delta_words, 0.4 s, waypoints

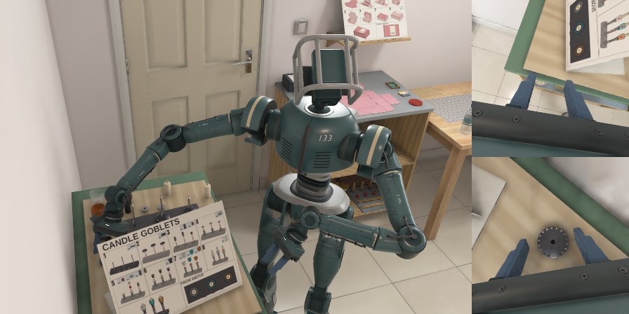R -416 1215 1172, -16 87 -46, -95 -1 32, 72. L 142 1129 1053, -57 79 -22, -38 -1 93, 45. Base. Camera 2115, 2 56 83, 100 -3 0

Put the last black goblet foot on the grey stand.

R down 23 tipaway 0 L right 0 B500500500
